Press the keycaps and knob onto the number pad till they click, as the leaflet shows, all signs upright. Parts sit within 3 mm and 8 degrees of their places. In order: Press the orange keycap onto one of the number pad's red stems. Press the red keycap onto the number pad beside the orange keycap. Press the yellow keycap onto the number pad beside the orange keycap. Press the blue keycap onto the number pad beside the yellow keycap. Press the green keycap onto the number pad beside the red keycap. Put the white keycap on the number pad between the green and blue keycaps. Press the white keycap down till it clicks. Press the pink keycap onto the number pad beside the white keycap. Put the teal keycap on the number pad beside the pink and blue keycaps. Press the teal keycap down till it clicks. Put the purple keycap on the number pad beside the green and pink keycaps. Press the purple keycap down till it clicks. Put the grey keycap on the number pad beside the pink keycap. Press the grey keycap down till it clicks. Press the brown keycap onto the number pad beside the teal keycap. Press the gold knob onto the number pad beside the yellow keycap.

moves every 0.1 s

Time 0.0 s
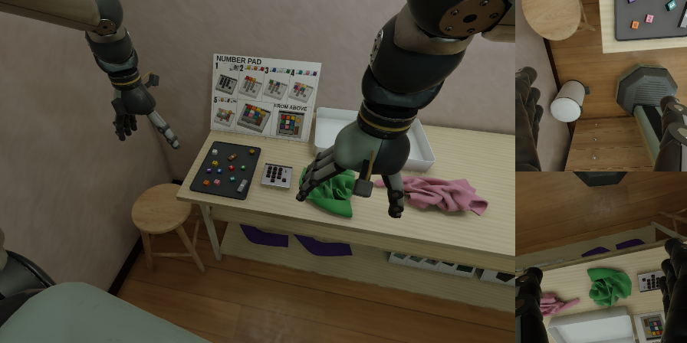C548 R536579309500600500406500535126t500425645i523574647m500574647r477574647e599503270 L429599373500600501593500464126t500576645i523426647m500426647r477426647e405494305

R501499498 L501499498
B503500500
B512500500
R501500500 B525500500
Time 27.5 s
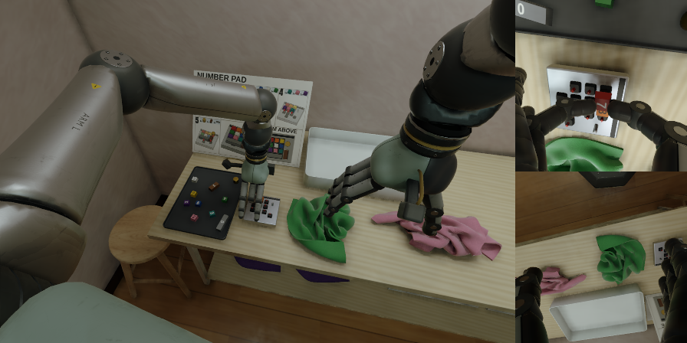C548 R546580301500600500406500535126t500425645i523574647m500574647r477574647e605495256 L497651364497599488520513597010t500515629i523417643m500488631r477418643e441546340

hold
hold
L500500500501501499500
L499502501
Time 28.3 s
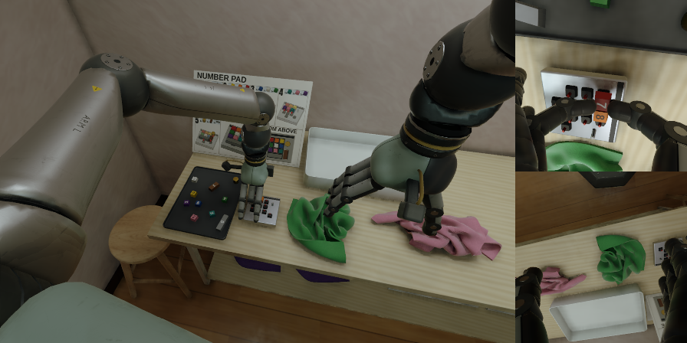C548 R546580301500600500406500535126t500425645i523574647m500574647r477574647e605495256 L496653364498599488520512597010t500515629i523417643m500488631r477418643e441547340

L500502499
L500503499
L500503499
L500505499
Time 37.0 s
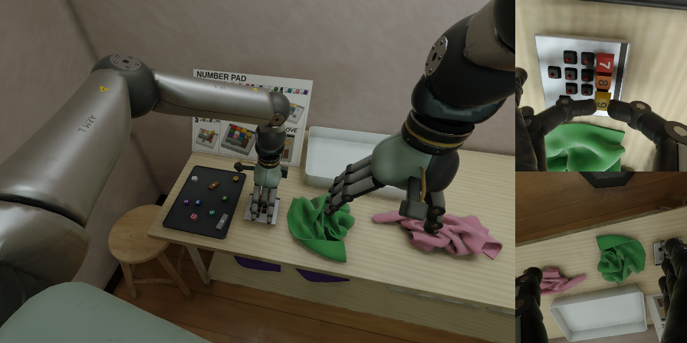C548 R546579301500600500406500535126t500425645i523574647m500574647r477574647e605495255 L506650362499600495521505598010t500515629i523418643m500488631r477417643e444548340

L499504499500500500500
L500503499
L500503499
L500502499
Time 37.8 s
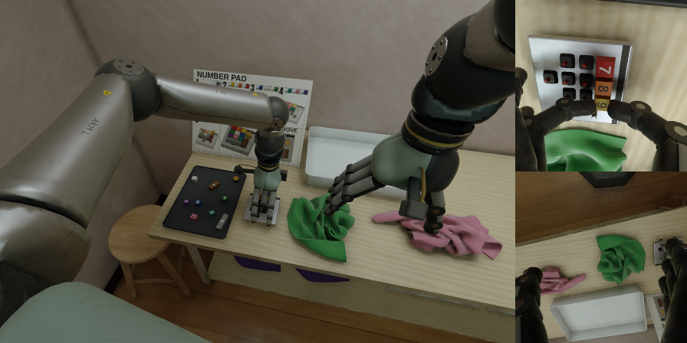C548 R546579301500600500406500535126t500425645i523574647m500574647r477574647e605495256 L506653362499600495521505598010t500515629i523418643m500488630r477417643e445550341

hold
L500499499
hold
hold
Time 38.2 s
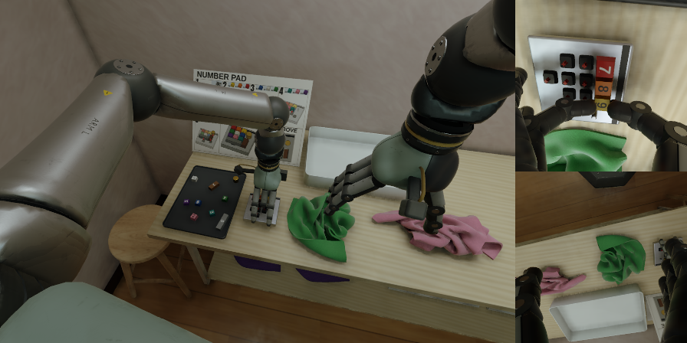C548 R546579302500600500406500535126t500425645i523574647m500574647r477574647e605495255 L506653362499600495521505598010t500515629i523418643m500488630r477417643e445550340

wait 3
Lt500498499m500503499
Lt500500499m500501500
Lt500501500m500499500
hold
Lt500502500m500498500
Lt500502500m500498500
Lt500503500m500497500
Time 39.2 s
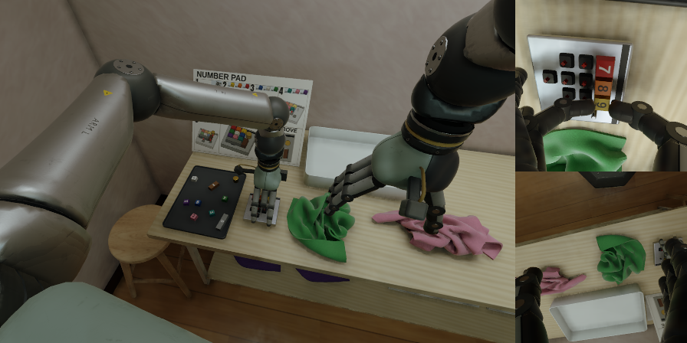C548 R546579301500600500406500535126t500425645i523574647m500574647r477574647e605495255 L506653362499600495521505598013t500517629i523418643m500486630r477417643e445550340

L499499499i500490494m500497500r500491494
Li500487492r500487491
Li500487492m500498500r500487491
Li500491494r500490493
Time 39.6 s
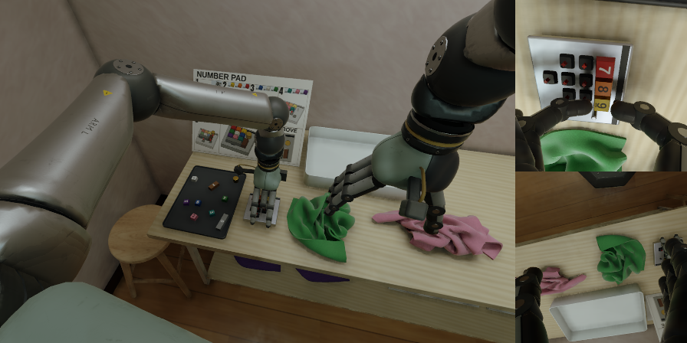C548 R546579301500600500406500535126t500425645i523574647m500574647r477574647e605495255 L506653362499600495521505598018t500519628i523407636m500483630r477406635e445550340

Li500492494r500493495
L499495499500501500500i500494495r500495496
L496489499500503500500
L489486499500509500500
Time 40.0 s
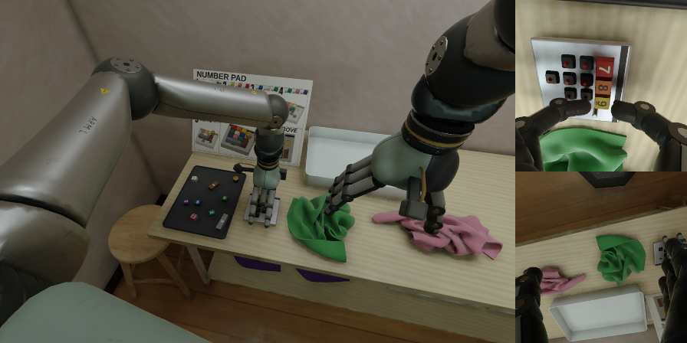C548 R546579301500600500406500535126t500425645i523574647m500574647r477574647e605495255 L505651362499600495523505597019t500519628i523399630m500483630r477398630e444548340

L478486499500517500500i500499499
L465487499500528500500
L453489499500538500500
L443493500500545500500
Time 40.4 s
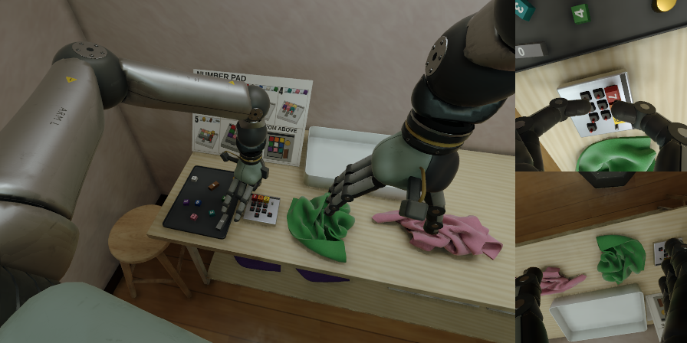C548 R546579301500600500406500535126t500425645i523574647m500574647r477574647e605495255 L491646362497600496560505580019t500519628i523398629m500483630r477398629e431542339

L437496500499551500500e456485488
L436500499499552500500e456487485
L441503499500549500500e455496483
L451507499500541500500e460507484
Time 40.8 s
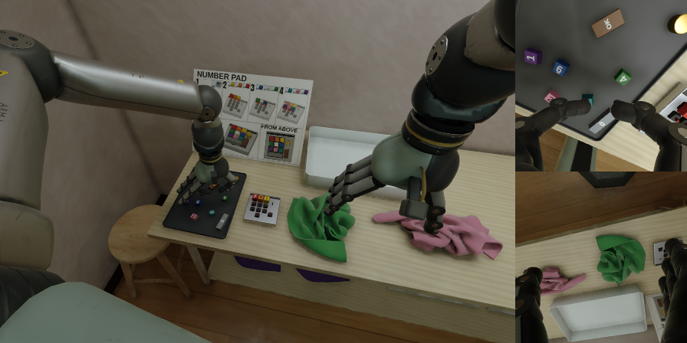C548 R546578301500600500406500535126t500425645i523574647m500574647r477574647e605495255 L464646363495600499598505517019t500519628i523398629m500483630r477398629e411538332

L461510499500533500500e471510487
L473512499500523500500e481511491
L487511499500512500500e490512496
L495508499500505501500e498510500
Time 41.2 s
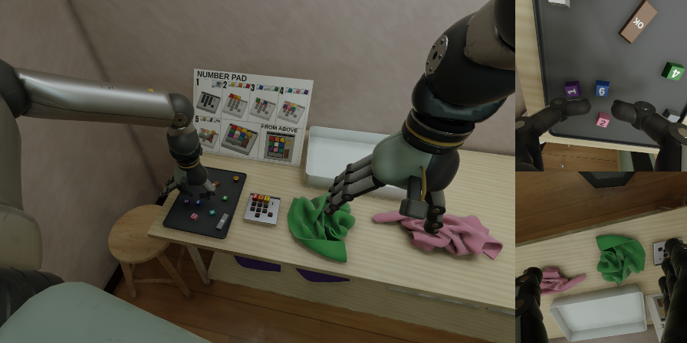C548 R547578302500600500406500535126t500425645i523574647m500574647r477574647e606495255 L451651363496600501598504481019t500519628i523398629m500483630r477398629e401542328

L499504499
hold
hold
hold
hold
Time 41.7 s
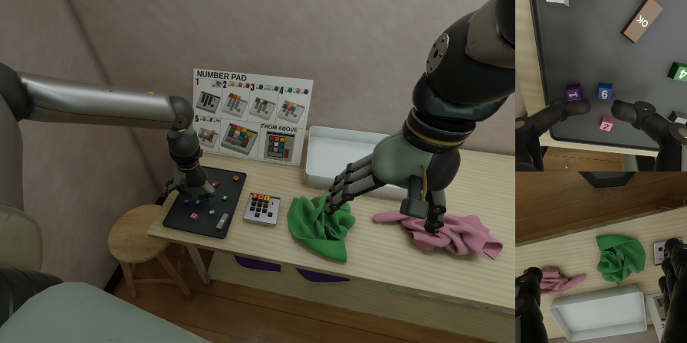C548 R546578302500600500406500535126t500425645i523574647m500574647r477574647e605494255 L451652363495600501598505479019t500519628i523398629m500483630r477398629e401543328

hold
hold
L501499499
hold
L501499498
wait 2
L501502499
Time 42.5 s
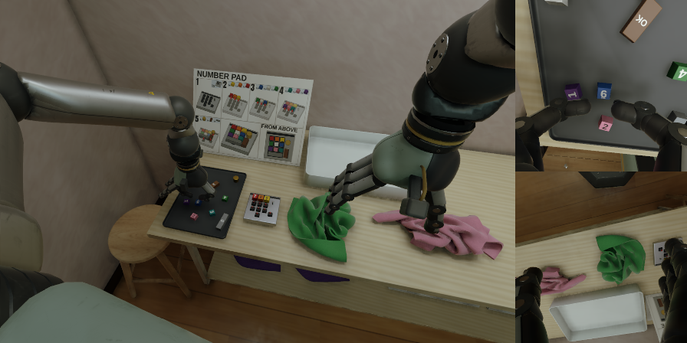C548 R546578302500600500406500535126t500425645i523574647m500574647r477574647e605494255 L451652362495600501598505480019t500519628i523398629m500483630r477398629e401543328

L501506499e502509502
L501509499501501500500e502511502
L501510499e500510501
L501508499
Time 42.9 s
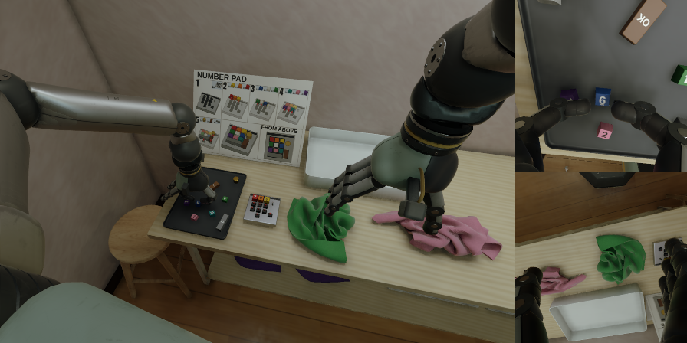C548 R546579302500600500406500535126t500425645i523574647m500574647r477574647e605495256 L451657363495600501598505479019t500519628i523398629m500483630r477398629e401548328

L500504499
hold
L500500498
Lt500498500m500501500
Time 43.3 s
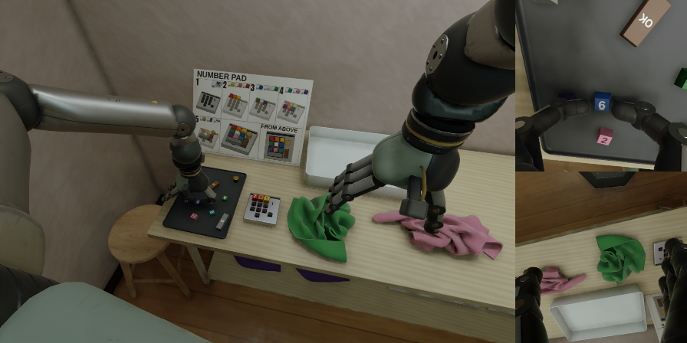C548 R546578302500600500406500535126t500425645i523574647m500574647r477574647e605495255 L451658363495600502598505479019t500519628i523398629m500483630r477398629e401548328

Lt500495500m500505500
hold
Lm500505500
Lt500497500m500505500
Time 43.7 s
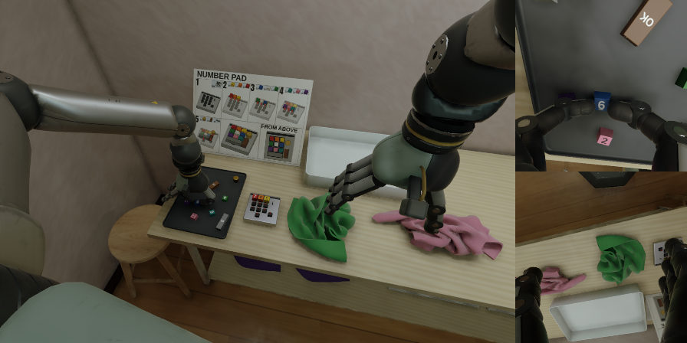C548 R546578302500600500406500535126t500425645i523574647m500574647r477574647e605495255 L451658362495600502598505479010t500515629i523398629m500487631r477398629e401548328

Lt500502500m500501500
Lt500500499i500502502m500503498r500502502
Lt500498498i500505505m500505497r500506505
Lt500497498i500506505m500505497
